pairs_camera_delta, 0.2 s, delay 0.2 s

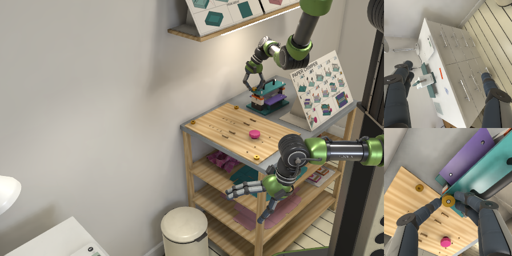R 330 -214 1957, 10 85 52, 99 -8 -6, 24, tips 0 -21 145, 12 20 146, -12 21 146. L 165 239 1117, -73 59 35, 69 61 39, 126, tips 0 75 145, 12 -74 147, -12 -74 147. Base. Camera 996, -6 -85 -52

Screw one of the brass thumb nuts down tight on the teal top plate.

R: position x=+0 y=-2 z=+3 rotation rx=+0.4 ry=+0.6 rz=+0.7 grip=-7 thumb thumb_x=+0 thumb_y=+4 thumb_z=+0 index index_x=+0 index_y=-3 index_z=+0 middle middle_x=+0 middle_y=-3 middle_z=+0 | L: position x=+0 y=+0 z=+0 rotation rx=+0.0 ry=+0.0 rz=+0.0 index index_x=+0 index_y=+0 index_z=+0 middle middle_x=+0 middle_y=+0 middle_z=+0 | base forward=+0 left=+0 turn_left=+0.0
